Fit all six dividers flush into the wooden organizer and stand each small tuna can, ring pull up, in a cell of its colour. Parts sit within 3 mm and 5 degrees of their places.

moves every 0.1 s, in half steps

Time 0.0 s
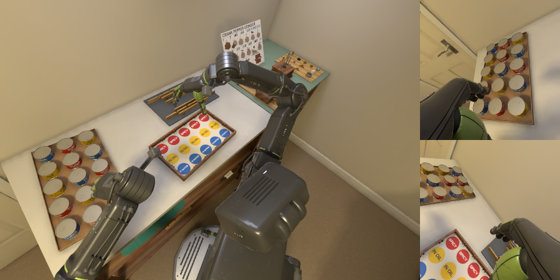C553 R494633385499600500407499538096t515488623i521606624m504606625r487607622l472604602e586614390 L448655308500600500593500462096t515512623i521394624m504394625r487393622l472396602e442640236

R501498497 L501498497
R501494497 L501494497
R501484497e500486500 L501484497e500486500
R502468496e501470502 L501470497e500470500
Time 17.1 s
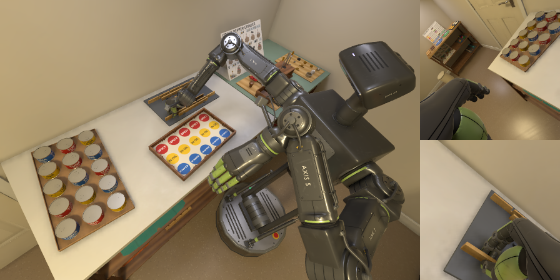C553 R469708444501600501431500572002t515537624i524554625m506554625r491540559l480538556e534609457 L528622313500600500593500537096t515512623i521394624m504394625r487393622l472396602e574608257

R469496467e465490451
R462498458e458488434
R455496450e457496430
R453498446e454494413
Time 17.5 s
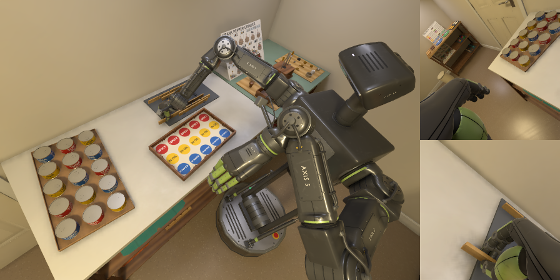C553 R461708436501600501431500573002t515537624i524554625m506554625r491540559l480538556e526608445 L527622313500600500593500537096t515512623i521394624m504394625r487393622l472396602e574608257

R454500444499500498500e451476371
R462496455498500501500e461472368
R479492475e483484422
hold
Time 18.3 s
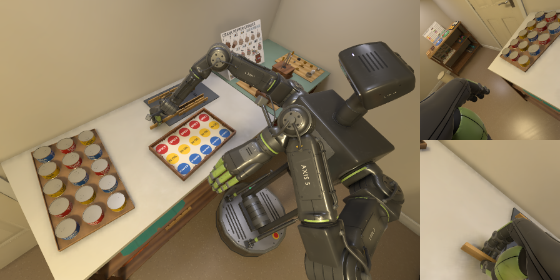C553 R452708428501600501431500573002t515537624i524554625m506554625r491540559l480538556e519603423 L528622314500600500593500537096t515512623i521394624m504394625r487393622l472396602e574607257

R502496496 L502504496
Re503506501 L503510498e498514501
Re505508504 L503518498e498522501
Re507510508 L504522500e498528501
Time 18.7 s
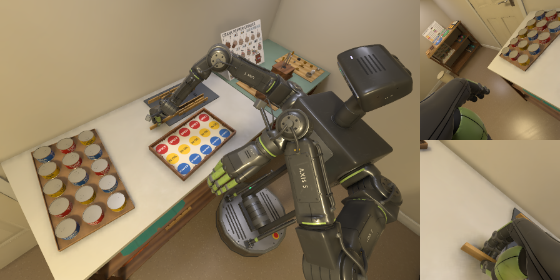C553 R452708428501600501431500573002t515537624i524554625m506554625r491540559l480538556e520603423 L527625313500600500593500537096t515512623i521394624m504394625r487393622l472396602e574610257

R502492499e508510507 L504524500e500528500
R502494499e511514507 L503532498e500534500
Re512516509 L503536498e500538500
Re512516509 L502538499e498540501
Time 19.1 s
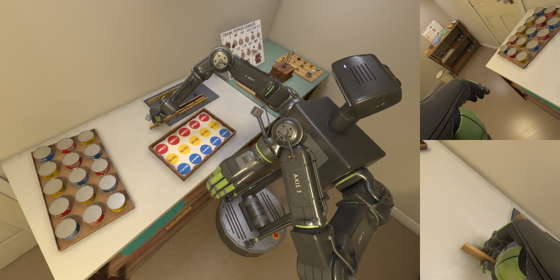C553 R452708428501600501431500573002t515537624i524554625m506554625r491540559l480538556e522606425 L528632313500600500593500537096t515512623i521394624m504394625r487393622l472396602e574617257

Re512516509 L502538499e498542501
R503496501e512518509 L502542499e500542500
Re512520509 L503542498e500542500
Re512520509 L503538498e500542500
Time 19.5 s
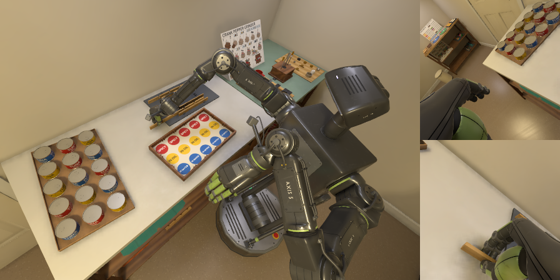C553 R452708428501600501431500573002t515537624i524554625m506554625r491540559l480538556e525609427 L527641313500600500593500537096t515512623i521394624m504394625r487393622l472396602e574626257

Re513520506 L503536498e498540501
Re513522506 L503534498e499538503
R502496499501498502500e513522506 L503528498e499534503
Re510518506 L503524501e499528503
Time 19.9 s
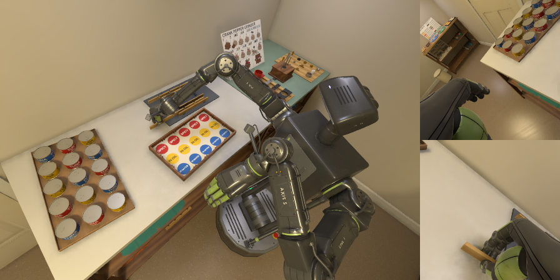C553 R452708428501600501431500573002t515537624i524554625m506554625r491540559l480538556e528613429 L528649313500600500593500537096t515512623i521394624m504394625r487393622l472396602e574634257

R502498499500500500500 L503518501e498522501
R502498499 L503514498e500514500
L503508498e500508500
hold
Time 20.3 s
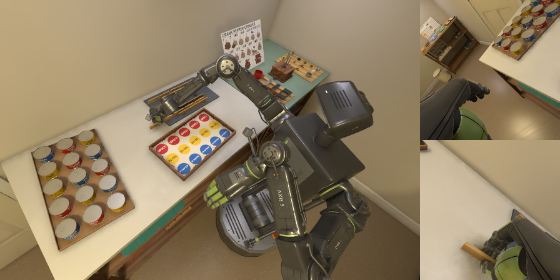C553 R452708428501600501431500573002t515537624i524554625m506554625r491540559l480538556e529615430 L528652313500600500593500537096t515512623i521394624m504394625r487393622l472396602e574638257

hold
hold
R498498492
R490498487e491516501
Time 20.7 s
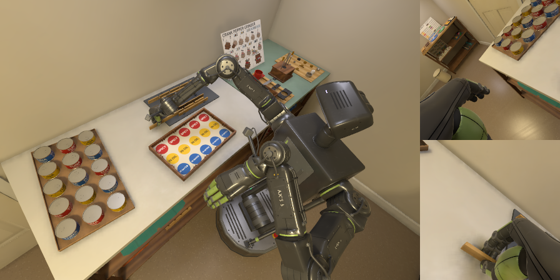C553 R452708427501600501431500573002t515537624i524554625m506554625r491540559l480538556e529615429 L528652313500600500593500537096t515512623i521394624m504394625r487393622l472396602e574638257

R484498479e486526504
R478500478e482532501
R477500476e483532498
R481498479500500500500e485530497
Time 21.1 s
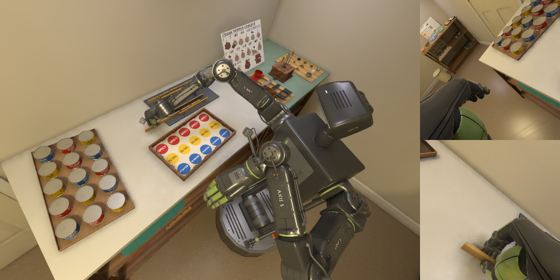C553 R446708422501600501431500573002t515537624i524554625m506554625r491540559l480538556e526621430 L528652313500600500593500537096t515512623i521394624m504394625r487393622l472396602e574638257

R486496483e487524498
R491498489e490518499
R497498495
hold
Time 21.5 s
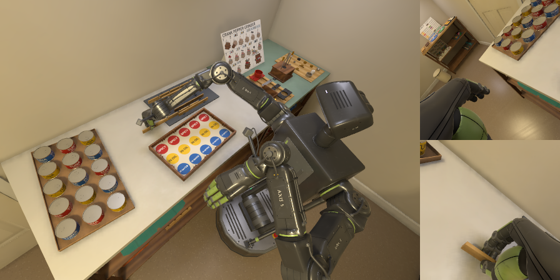C553 R444708420501600501431500573002t515537624i524554625m506554625r491540559l480538556e524624430 L528652313500600500593500537096t515512623i521394624m504394625r487393622l472396602e574638257

hold
hold
Rt501505499i499498499m500497499l500500501
Rt499500500i500499500m500499500l500500501
Rt500498500i500502500m500502500l501500500
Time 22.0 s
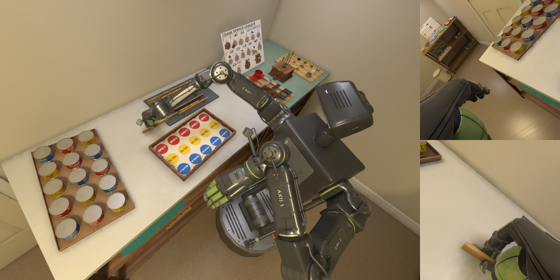C553 R444708420501600501431500573004t515536624i524554625m506554625r491540559l479538557e524624429 L528652313500600500593500537096t515512623i521394624m504394625r487393622l472396602e574638257

Rt500496500i500504500m500504500l501500500
Rt500490500i500512501m500513500r500500502l500500501
Rt500489500i500513500m500513500
Rt500493500r499501504l499501502
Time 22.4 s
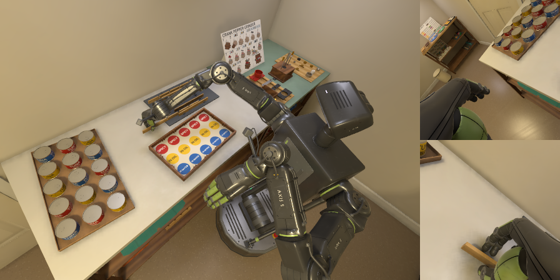C553 R444708420501600501431500573025t515526624i524566625m506566625r491540561l479538558e524624429 L528652313500600500593500537096t515512623i521394624m504394625r487393622l472396602e574638257

Rt500498500i500504500r499501504l500501501
Rm501501500l500501501
Rr500500502l500500501
R503488498r500500502
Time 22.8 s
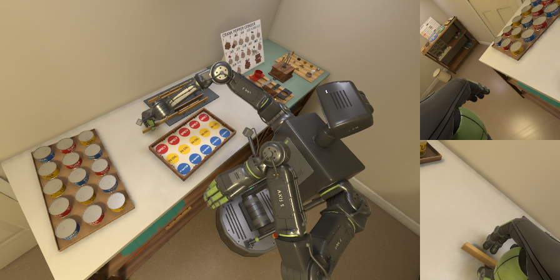C553 R444708420501600501431500573028t515525624i524568626m507568625r490541564l478539559e524624429 L528652313500600500593500537096t515512623i521394624m504394625r487393622l472396602e574638257

R504470500e506500515
R515454510e515494533
R532450528
R555460551
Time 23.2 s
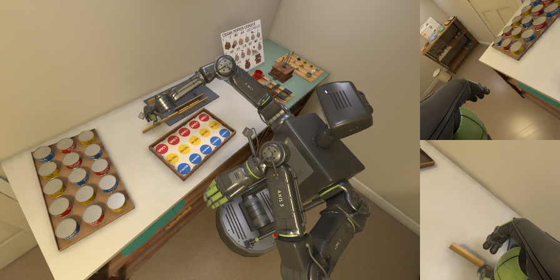C553 R449700424501600501431500572028t515525624i524568626m507568625r490541566l478539559e528622436 L528652313500600500593500537096t515512623i521394624m504394625r487393622l472396602e574638257

R580478574501502502500
R587492579
R583498572500502500500
R565500557
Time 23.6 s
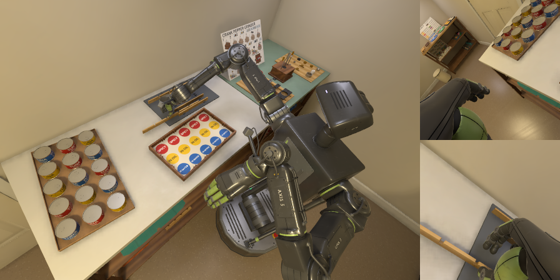C553 R466699440500600500432500573028t515525624i524568626m507568625r490541566l478539559e542619455 L528652314500600500593500537096t515512623i521394624m504394625r487393622l472396602e574638257

R549500541500502500500
R530500524
R513498511
hold
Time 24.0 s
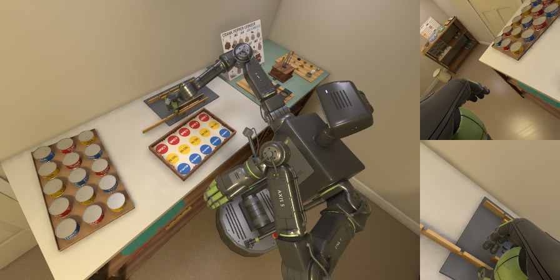C553 R471699444500600500432500574028t515525624i524568626m507568625r490541566l478539559e549622463 L528652313500600500593500537096t515512623i521394624m504394625r487393622l472396602e574638257

R502496499
hold
R503504498t500505500i500495500m500496500
R503520498502500499500
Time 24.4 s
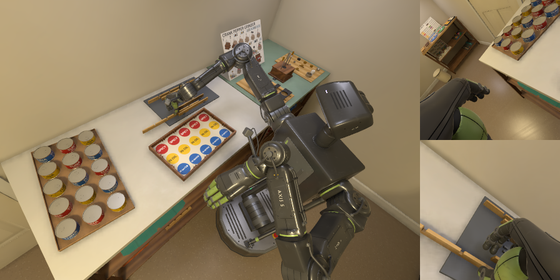C553 R471700444500600500432500574024t515528624i524566626m507566625r490541566l478539559e549622463 L528652313500600500593500537096t515512623i521394624m504394625r487393622l472396602e574638257

R501530497i500494500m500496500
R501530497501500497500t500504500i500494500m500496500
R502524499t500504500i500494500m500496500
R503516498t500504500i500494500m500496500
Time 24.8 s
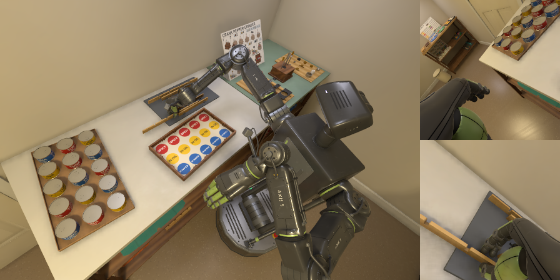C553 R471707444502600501432500574013t515533624i524559626m507561625r490541566l478539559e546623461 L527652313500600500593500537096t515512623i521394624m504394625r487393622l472396602e574638257

R503510498t500504500i500494500m500496500
R503506498t500504500i500494500m500496500
R502502499t500504500i500494499m500495500
R502502499t500501500i500499499m500495500
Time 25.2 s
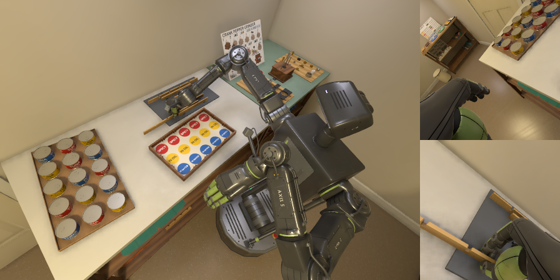C553 R471708444501600501432500574004t515536625i524553626m507556625r490541566l478539559e545624461 L528652313500600500593500537096t515512623i521394624m504394625r487393622l472396602e574638257

Rt500499500m500495500
Rm500495500
Rt500506498i499497499m500500499
Rt501511497i499494499m499498498r500500498l501501498
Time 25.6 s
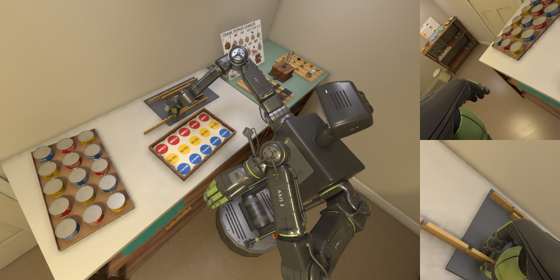C553 R471709444501600501432500574004t515535624i524553625m507554625r490541566l478539559e545624461 L528652313500600500593500537096t515512623i521394624m504394625r487393622l472396602e574638257

Rt501515495i498493498m499497497r500500497l501501497
Rt501513496m499495498
Rr500500497l501501497
Rt502511497r500500497
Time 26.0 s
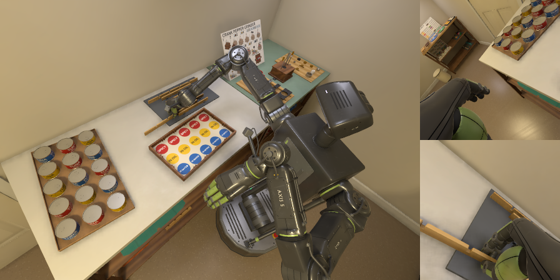C553 R471709444501600501432500574002t514537624i523553625m506554625r490541562l479540556e545624461 L528652313500600500593500537096t515512623i521394624m504394625r487393622l472396602e574638257

Rl500500498
Rl501499500
hold
hold
Rl501499501
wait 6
R503488498
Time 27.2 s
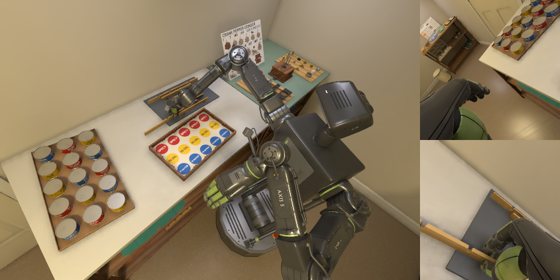C553 R471709444501600501432500574002t514537624i523553625m506554625r490540560l480538556e545624461 L528652313500600500593500537096t515512623i521394624m504394625r487393622l472396602e574638257

R504474500
R503450498
R508436493e518474499
R531442466500498500500e519468496
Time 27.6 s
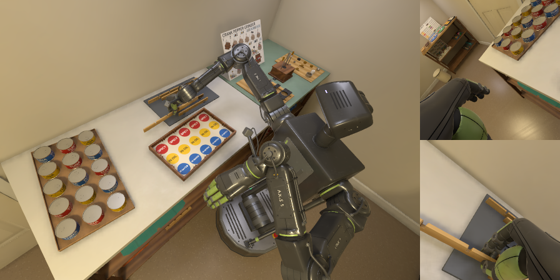C553 R471700443501600501432500574002t515537624i523553625m506554625r490540560l480538556e548621462 L528652313500600500593500537096t515512623i521394624m504394625r487393622l472396602e574638257

R557462439502496499500
R571482422502496499500
R575494415500496500500
R577502414500494500500
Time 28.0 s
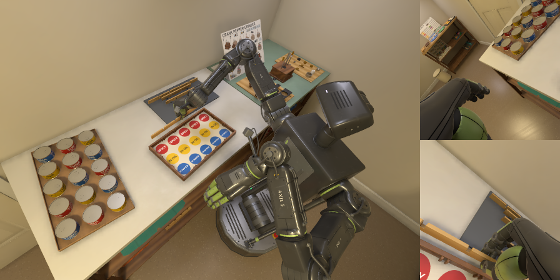C553 R484695428501600501430500572002t515537624i523553625m506554625r490540560l480538556e550615460 L528652313500600500593500537096t515512623i521394624m504394625r487393622l472396602e574638257

R577504414501494497500
R579504413501496497500
R577504414499496498500
R572504424499496498500e474490459
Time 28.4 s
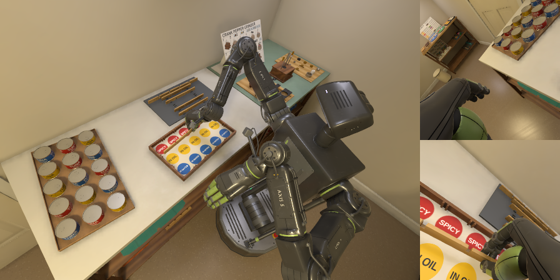C553 R500696410501600502427499569002t515537624i523553625m506554625r490540560l480538556e546608450 L528652313500600500593500537096t515512623i521394624m504394625r487393622l472396602e574638257

R561502434499496498500e472500468
R545502451e474508476
R533500465499498498500e478512485
R520500482e488510495
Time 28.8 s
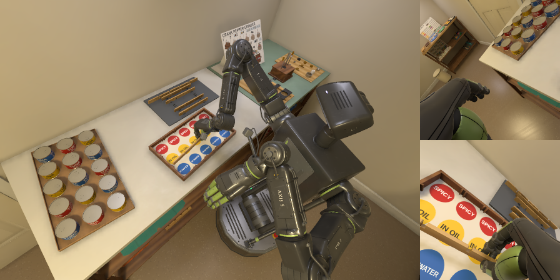C553 R510697399501600502426499567002t515537624i523553625m506554625r490540560l480538556e541609445 L528652313500600500593500537096t515512623i521394624m504394625r487393622l472396602e574638257

R508498493e496504500
hold
hold
R503504501501502502500e493508500
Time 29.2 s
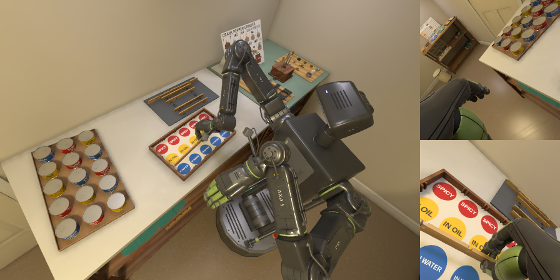C553 R510697398501600502426499567002t515537624i523553625m506554625r490540560l480538556e540610445 L528652313500600500593500537096t515512623i521394624m504394625r487393622l472396602e574638257

R501508502502504503500e486514496
R500512504503506505500e484516493
R501514506504506507500e483516491
R503510505505506504500e485512490
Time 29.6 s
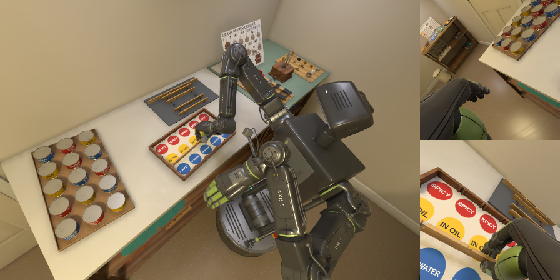C553 R510700400497600505429495570002t515537624i523553625m506554625r490540560l480538556e537613444 L528652313500600500593500537096t515512623i521394624m504394625r487393622l472396602e574638257

R503506501504504502500
hold
hold
hold
R503498501
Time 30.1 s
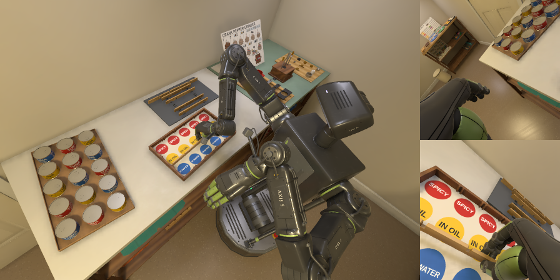C553 R510701400497600506430494571002t515537624i523553625m506554625r490540560l480538556e536613442 L528652313500600500593500537096t515512623i521394624m504394625r487393622l472396602e574638257

hold
R503500501
R502502499
R502504499
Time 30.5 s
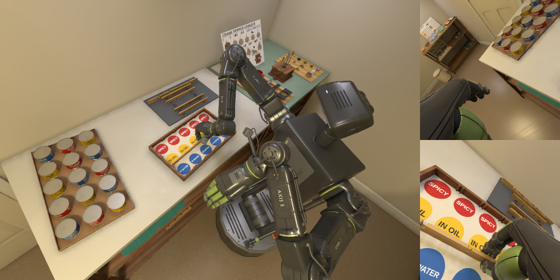C553 R510701400497600506430494571002t515537624i523553625m506554625r490540560l480538556e536614442 L528652313500600500593500537096t515512623i521394624m504394625r487393622l472396602e574638257

R502502499
hold
hold
R502506496
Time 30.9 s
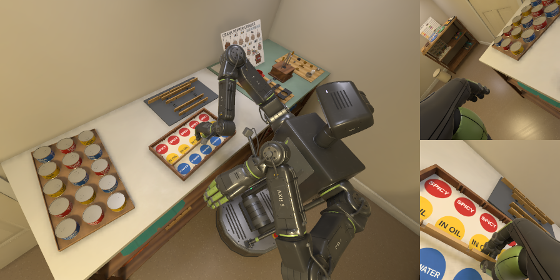C553 R510702400497600506430494571002t515537624i523553625m506554625r490540560l480538556e535614442 L528652313500600500593500537096t515512623i521394624m504394625r487393622l472396602e574638257

R501512495
R501510495e491512496
R501504497e493516504
R502504499e493518508
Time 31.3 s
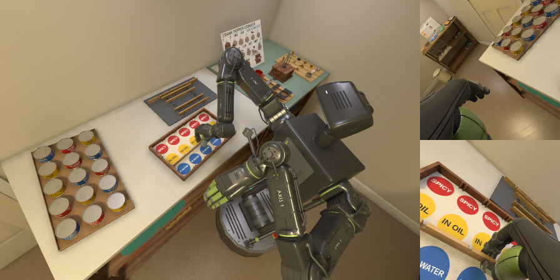C553 R510704399497600506430493571002t515537624i523553625m506554625r490540560l480538556e534616441 L528652313500600500593500537096t515512623i521394624m504394625r487393622l472396602e574638257

R502504499e492516507
Re496510505
hold
hold
hold
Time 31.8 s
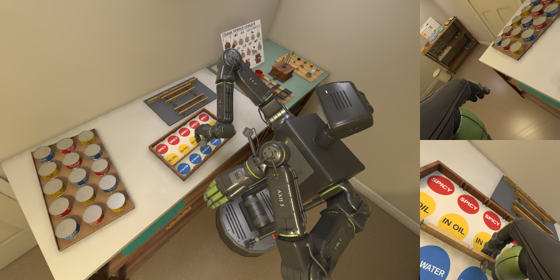C553 R510705399497600506430494571002t515537624i523553625m506554625r490540560l480538556e533618442 L528652313500600500593500537096t515512623i521394624m504394625r487393622l472396602e574638257

R503498498
R504500500501500502500
R504504500
R504510500
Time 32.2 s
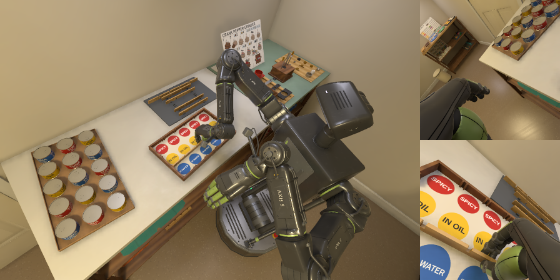C553 R510706399496600506430493571002t515537624i523553625m506554625r490540560l480538556e532619442 L528652313500600500593500537096t515512623i521394624m504394625r487393622l472396602e574638257

R503510498
R502506499
R502502499
hold
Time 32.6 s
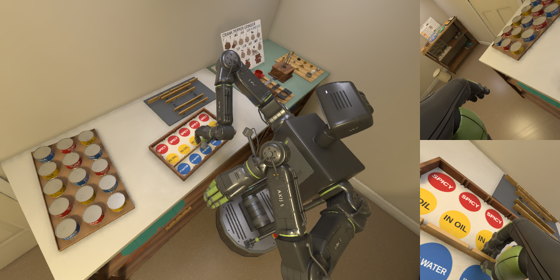C553 R510708399496600506430493571002t515537624i523553625m506554625r490540560l480538556e531619441 L528652313500600500593500537096t515512623i521394624m504394625r487393622l472396602e574638257

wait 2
Rt501506499i499497499m500498499l500500501
Rt500501500i500499500m500499500l500500501
Rt500498500i500502500m500502500l501500500
Rt500496500i500504500m500504500l501500500
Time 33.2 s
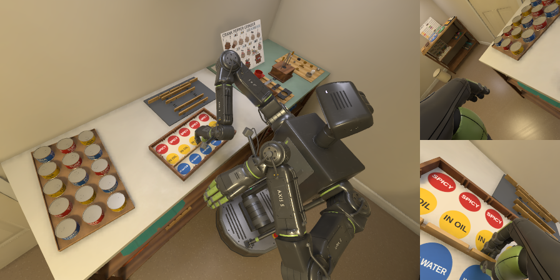C553 R510708399496600506430493571004t514536625i523554626m506555626r490540560l479538556e531619441 L528652313500600500593500537096t515512623i521394624m504394625r487393622l472396602e574638257

Rt500494500i501512501m500507500r500500501l500500501
Rt501495500i500508500m500506500r500500502
Rt501499500i500504500r500501503l500500503
Rr500501503
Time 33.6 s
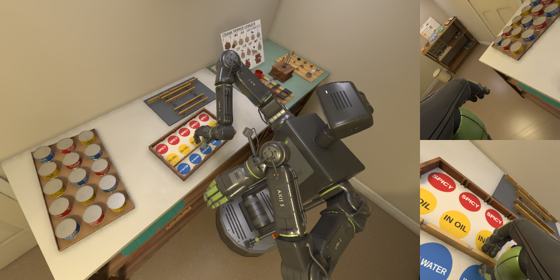C553 R510708399496600506430493571017t515530625i524563626m506562625r490541562l479538557e531619441 L528652313500600500593500537096t515512623i521394624m504394625r487393622l472396602e574638257

R502488499r500500502
R502468499r500500502l500501501
R496456516
R482458545497500499500r500500502
